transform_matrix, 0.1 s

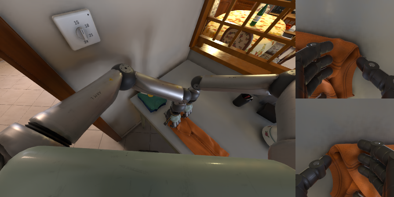R 478 -237 33, -1 0 -100, -71 -71 1, 40, tips 0 -30 145, 23 28 147, 0 28 147, -23 28 147. L 402 -148 32, 1 0 -100, 70 71 1, 36, tips 0 27 145, 23 -26 146, 0 -27 147, -23 -26 147. Base. Head 3 56. Camera 127 1 722, 56 3 -83, 5 -100 0
right matrix: 0.705 -0.709 -0.007 0.478 -0.709 -0.705 -0.003 -0.237 -0.003 0.007 -1.000 0.033; gripper: 0.040; thumb: 0.000 -0.030 0.145; index: 0.023 0.028 0.147; middle: 0.000 0.028 0.147; ring: -0.023 0.028 0.147
left matrix: -0.714 0.700 0.013 0.402 0.700 0.714 -0.002 -0.148 -0.010 0.008 -1.000 0.032; gripper: 0.036; thumb: 0.000 0.027 0.145; index: 0.023 -0.026 0.146; middle: 0.000 -0.027 0.147; ring: -0.023 -0.026 0.147
base: 0.000 0.000 0.000
head: 0.054 0.977

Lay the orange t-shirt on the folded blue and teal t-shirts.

right matrix: 0.705 -0.709 -0.006 0.479 -0.709 -0.705 -0.003 -0.237 -0.002 0.006 -1.000 0.029
left matrix: -0.713 0.701 0.014 0.401 0.701 0.713 0.000 -0.149 -0.010 0.009 -1.000 0.027; thumb: 0.000 0.028 0.144; index: 0.023 -0.026 0.147; middle: 0.000 -0.027 0.146
